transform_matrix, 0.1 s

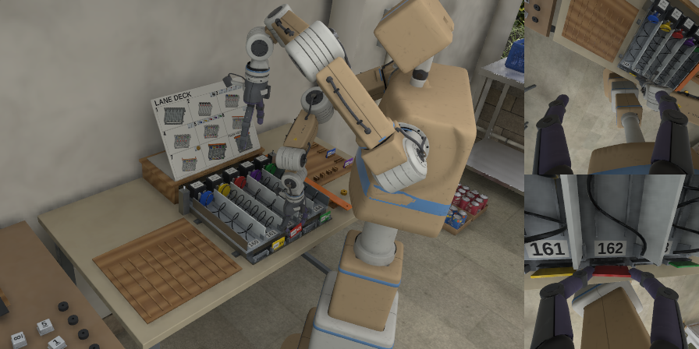R 269 -98 47, -10 -18 -98, -49 -85 21, 50, tips 0 -33 146, 0 33 146. L 394 113 495, 0 0 -100, 0 -100 0, 126, tips 0 75 146, 0 -74 147. Base. Camera 92 1199 1105, 20 -81 -55, -95 -29 9
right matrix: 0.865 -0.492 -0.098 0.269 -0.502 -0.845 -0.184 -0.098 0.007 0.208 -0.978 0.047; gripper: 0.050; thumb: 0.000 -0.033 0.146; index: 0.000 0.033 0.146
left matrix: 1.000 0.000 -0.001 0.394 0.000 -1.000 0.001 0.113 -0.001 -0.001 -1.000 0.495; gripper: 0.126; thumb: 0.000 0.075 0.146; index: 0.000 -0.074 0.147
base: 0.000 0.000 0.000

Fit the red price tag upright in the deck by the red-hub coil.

right matrix: 0.865 -0.495 -0.085 0.273 -0.502 -0.850 -0.158 -0.094 0.006 0.179 -0.984 0.046; gripper: 0.035; thumb: 0.000 -0.015 0.141; index: 0.000 0.007 0.139
left matrix: 1.000 -0.001 -0.002 0.394 -0.001 -1.000 0.000 0.113 -0.002 0.000 -1.000 0.495
